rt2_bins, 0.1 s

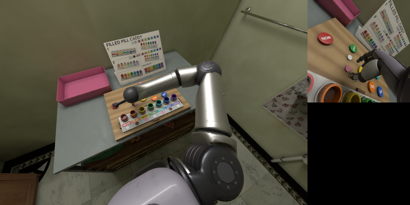R 501 -79 82, 2 0 -100, 98 -22 2, 24, tips 13 14 104, 13 65 106, 5 37 62, -8 34 56. Base. Head -26 55. Camera 116 -33 591, 51 -25 -82, -44 -90 0

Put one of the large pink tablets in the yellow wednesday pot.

0 129 128 125 128 128 126 178 128 128 128 128 128 128 128 128 128 128 128 128 128 128 128 128 128
